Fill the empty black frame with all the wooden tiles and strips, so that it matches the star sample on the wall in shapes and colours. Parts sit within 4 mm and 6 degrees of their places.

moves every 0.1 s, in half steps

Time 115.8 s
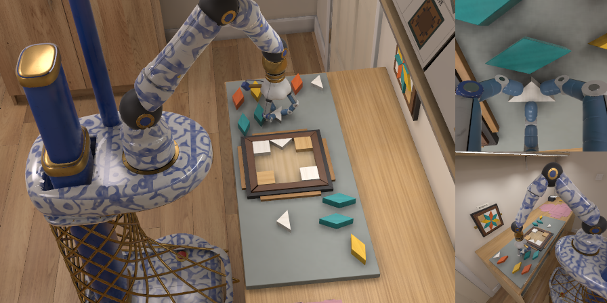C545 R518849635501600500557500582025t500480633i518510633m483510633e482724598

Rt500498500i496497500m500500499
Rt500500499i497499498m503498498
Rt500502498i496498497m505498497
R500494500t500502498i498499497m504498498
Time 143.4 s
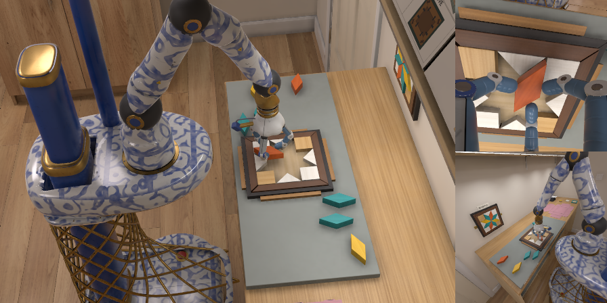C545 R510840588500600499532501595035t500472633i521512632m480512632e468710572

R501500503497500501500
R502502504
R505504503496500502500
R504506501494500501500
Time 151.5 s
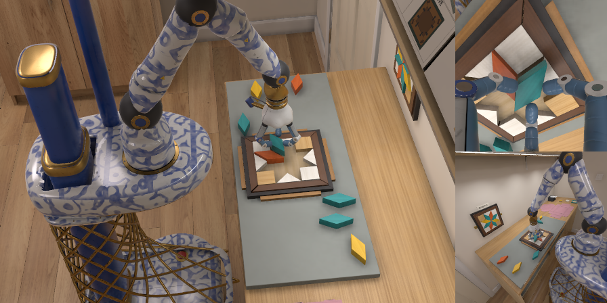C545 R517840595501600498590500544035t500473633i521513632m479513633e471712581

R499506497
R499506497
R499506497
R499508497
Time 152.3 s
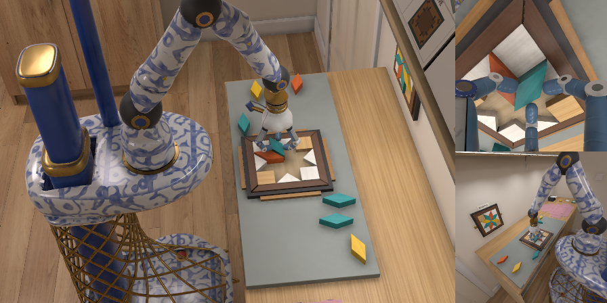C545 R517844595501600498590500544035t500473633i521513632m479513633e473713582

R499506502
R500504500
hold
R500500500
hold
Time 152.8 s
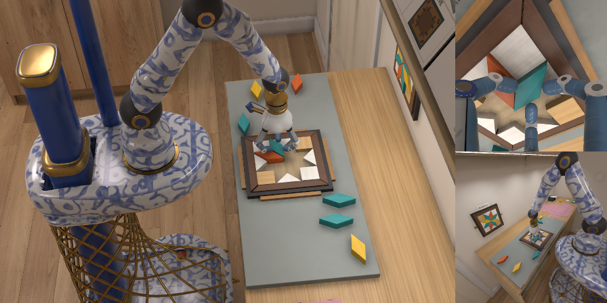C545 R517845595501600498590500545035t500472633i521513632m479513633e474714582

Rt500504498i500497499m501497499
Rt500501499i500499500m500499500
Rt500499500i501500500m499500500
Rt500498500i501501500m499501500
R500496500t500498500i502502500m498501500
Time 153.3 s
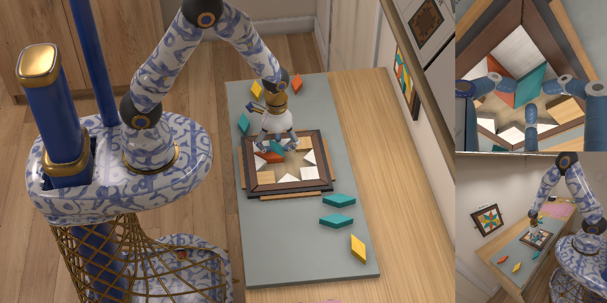C545 R517845595501600498590500545036t500472633i521513633m478513633e474714582

R500488500t500495500i506503500m495503500
R499480502t500497500
R498474513500502500500
R494474530500504500500m498501500
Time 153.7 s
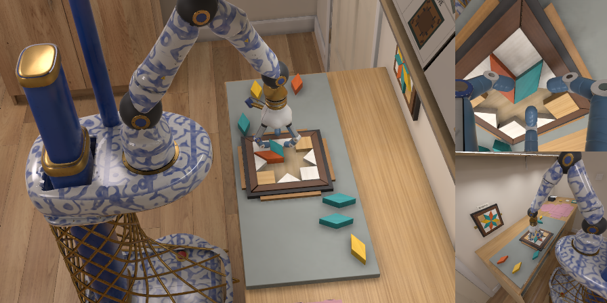C545 R516840597501600498590500544047t500468633i527516633m473516633e471712582

R488484560500510500500t500501499
R482494587500514500500
R478498611502518501500
R477500622503520499500
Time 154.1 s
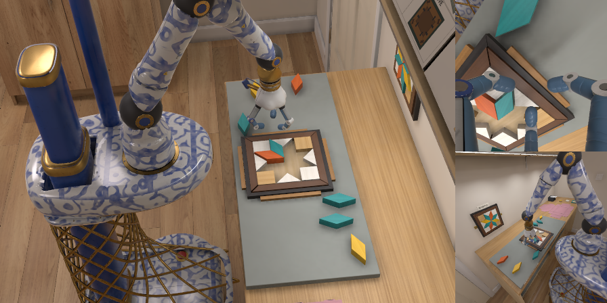C545 R513839613501600498594500535047t500469632i527516633m473516633e469712590

R476500628503520499500
R474500630502520501500
R474502630502522501500
R476508628503522499500
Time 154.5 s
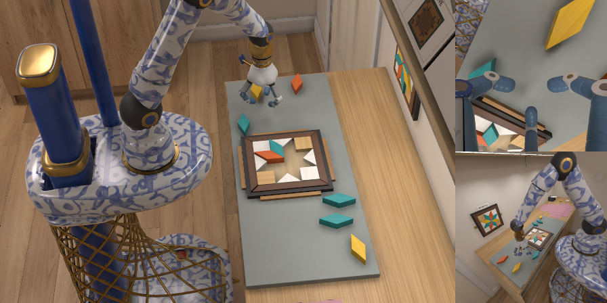C545 R508839640500600498598500520047t500469632i527516633m473516633e468716604

R477516620503518499500
R480522600503516499500
R485522572503512499500
R492516543503506499500
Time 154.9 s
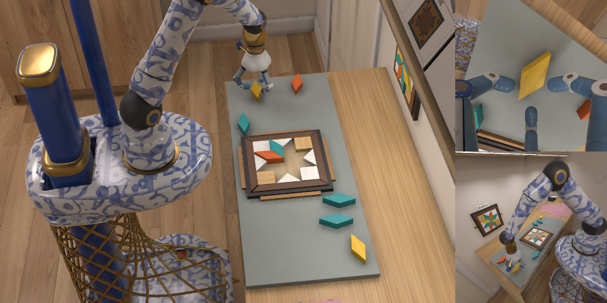C545 R504843663500600499600500508047t500469632i527516633m473516633e468723617

R498508518503502499500
hold
R500500500
R500500500500500500500
hold
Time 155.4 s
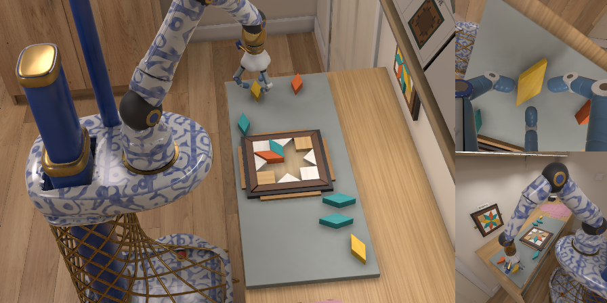C545 R504844664500600500600500507047t500469632i527516633m473516633e469724619

hold
R500506500
R500512500
R500514500
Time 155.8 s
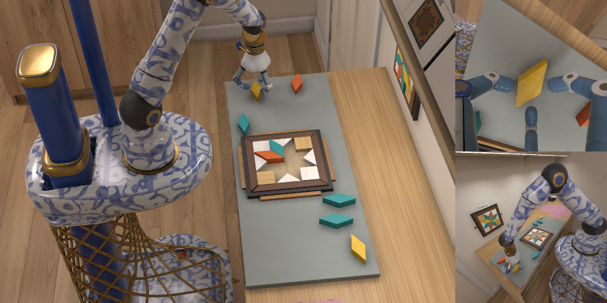C545 R504846664500600499600500507047t500469632i527516633m473516633e469725620

R501512498
R501508498
R500502500
hold
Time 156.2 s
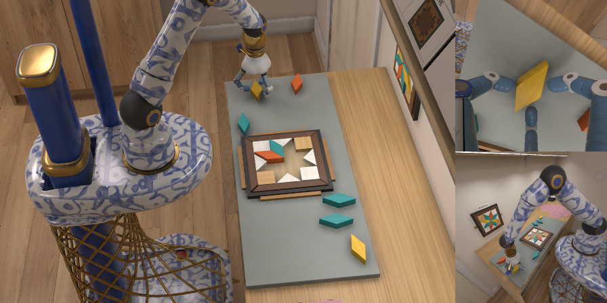C545 R504847664500600499600500507047t500469632i527516633m473516633e470726620

hold
Rt500502500i498498500m502498500
Rt500504500i496497500m504497500
Rm504497500
Ri496498500m505498500
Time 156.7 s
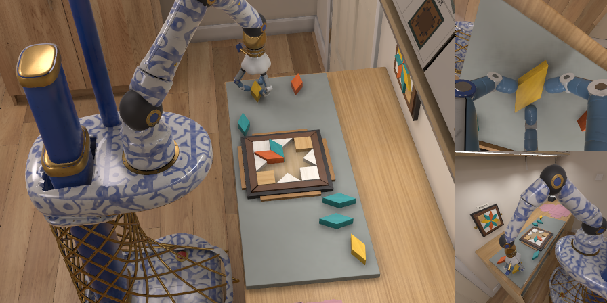C545 R504847664500600499600500507039t500472632i524513633m476513633e470726620

Rt500505500i496498500m505498500
Ri496498500m505498500
Rt500501500i499499499m501499499
Rt500502498i496497497m504496497
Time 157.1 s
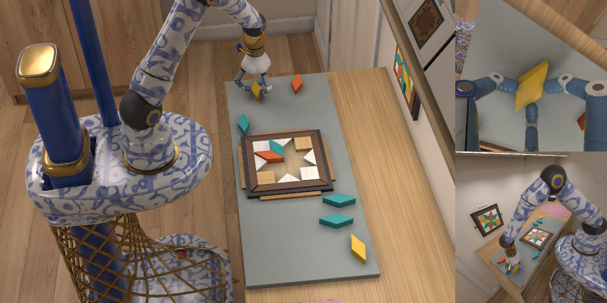C545 R504847664500600500600500507036t500473633i522513633m479514633e470725620

Rt500503498i495496496m505496496
R500492500i496497497m504496497
R499480497i497497498
R505464486500502500500
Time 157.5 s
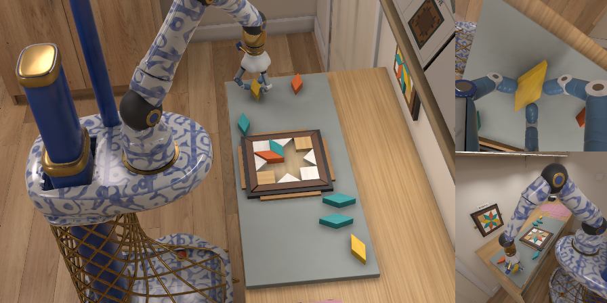C545 R504844664500600500600500507035t500472633i521513632m479513632e469724619

R510456471500506500500
R521452441500510500500
R528456413500514500500
R535470388500518500500
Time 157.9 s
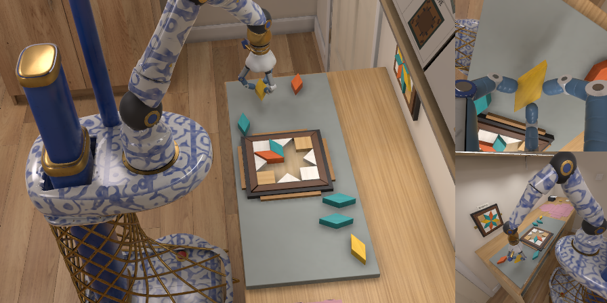C545 R508836653501600500600499501035t500472633i521513632m479513632e466717610

R539484374499520502500
R544494368499522502500
R545498366500522500500i498497499m502496498
R542500371498522499500
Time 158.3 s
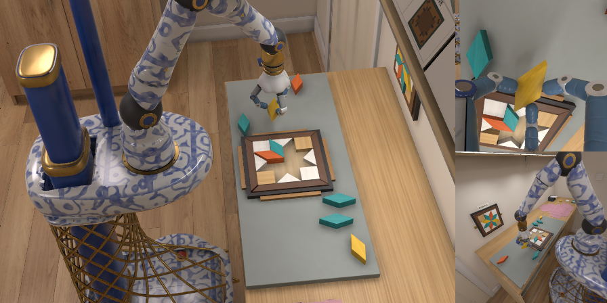C545 R516834626500600501599500486035t500472633i521513632m479513632e467713597

R540504370497522501500
R538512381497520501500
R534518397500518500500
R524516429500512500500
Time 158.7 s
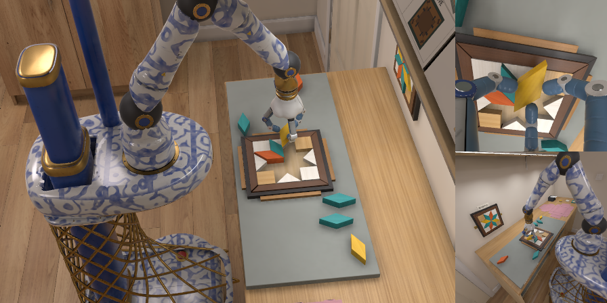C545 R524836601500600501596500471035t500472633i521513632m479513632e471713588

R513512456498506499500
R506508480
R502502494498502499500t500505497i499496499
hold
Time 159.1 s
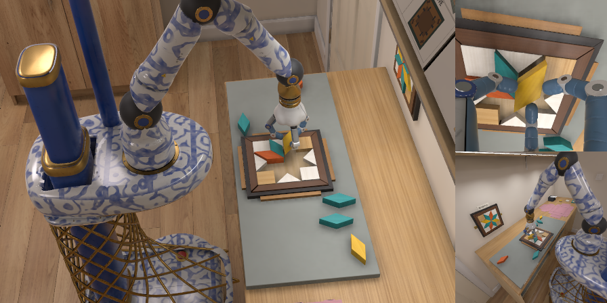C545 R526838595500600500595499468035t500472633i521513632m479513632e473714586

hold
Rm501496499
R501504498502500504500
R502506497506500509500
R503508495
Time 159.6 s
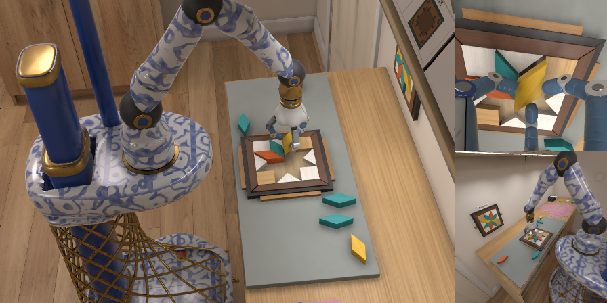C545 R526839595498600502595503468035t500472633i521512632m479513632e474715585

R501508498
R500506500
R500506500
R499506497
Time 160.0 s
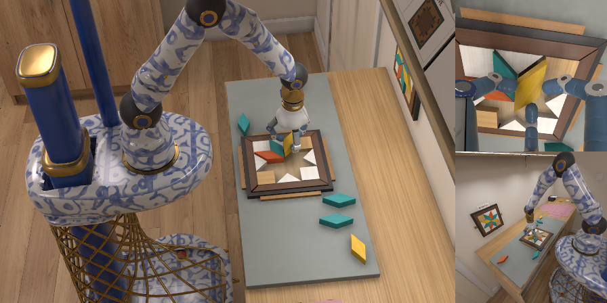C545 R526840595497600502595504468035t500472633i521512632m479513632e476716585

R498506499
R498506499
R498506499
R499508497
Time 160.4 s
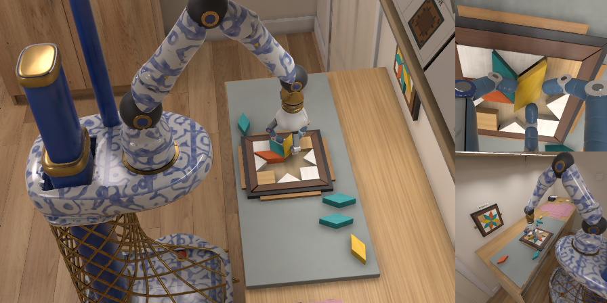C545 R526842594497600502595504468035t500472633i521512632m479513632e477716585

R500510500
R502508501
R501508503
R499508502500502500500
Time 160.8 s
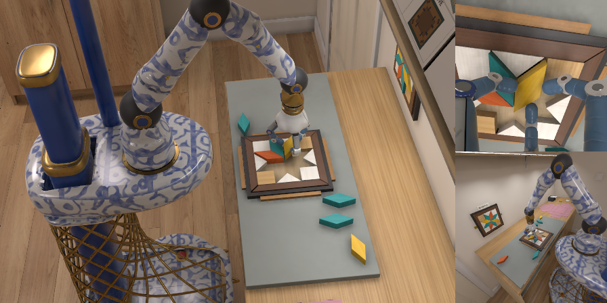C545 R526844594497600502595504468035t500472633i521512632m479513632e478717585

R499508502
R500504500
hold
hold
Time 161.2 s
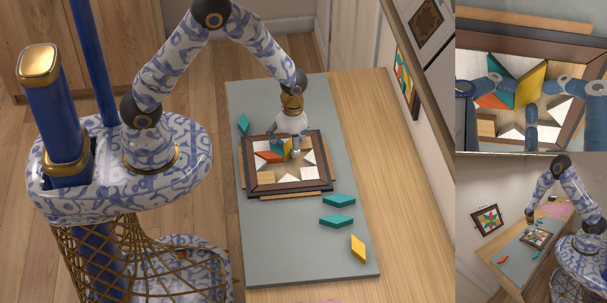C545 R526845595497600502594504467035t500472633i521512632m479513632e479718585

Rt500503499i500498500m500498500
R499500502t500500501i499500500m501500500
Rt500499500i501501500m499501500
R500496500t500498500i502501500m498501500
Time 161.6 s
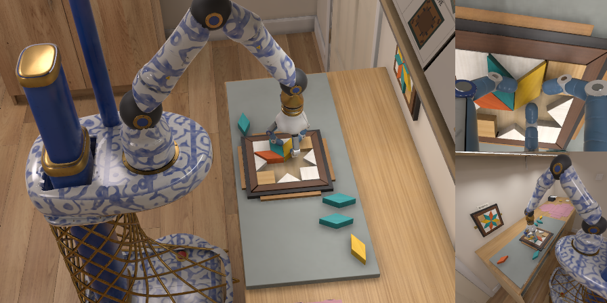C545 R526845595497600502594504467035t500472633i521513632m479513632e479718585

R500488500t500496499i504502500m495502500
R501480503i505503500m494503500
R501474513
R504472527500498500500
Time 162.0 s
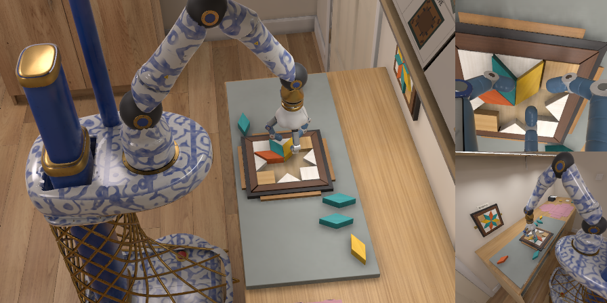C545 R526841596497600502594504467045t500468632i526515632m474515633e476716586

R508480552498496499500
R512492578498494499500t500501500i501500500
R513498601498492499500
R514500614501492498500
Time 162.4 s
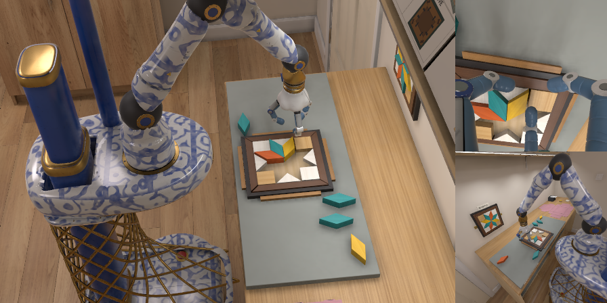C545 R529839614497600501596503472047t500469632i527516632m473516633e476717593

R516500619499492497500
R516500622499492497500
R517500621499492497500
R517500621501492498500
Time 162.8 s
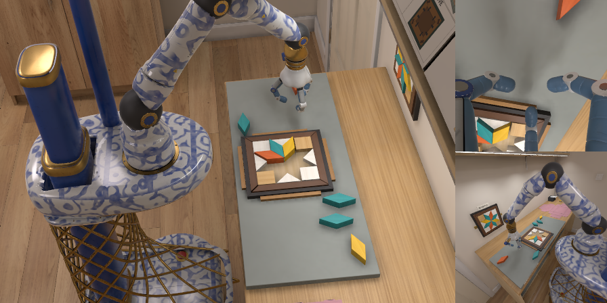C545 R532839639499600500597501477047t500469632i527516632m473516633e478723605

R517504621501492498500
R516508615499494497500
R514516604499494497500
R513522591501494498500
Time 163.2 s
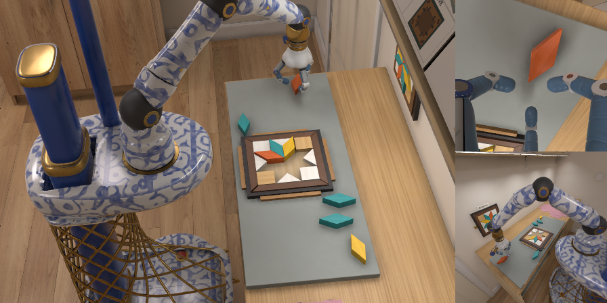C545 R536841662499600499598501482047t500469632i527516632m473516633e481734618

R510524567502496497500
R506520541502498497500
R503510517501498498500
hold
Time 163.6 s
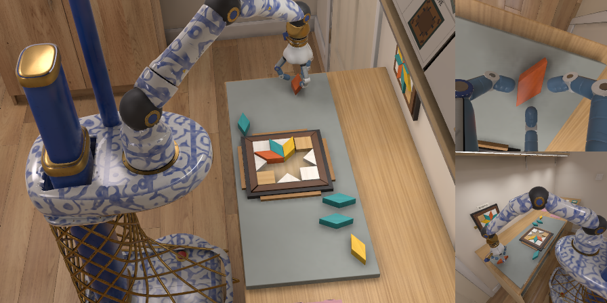C545 R537844670500600499599500483047t500469632i527516632m473516633e483742624

hold
hold
hold
R500504500
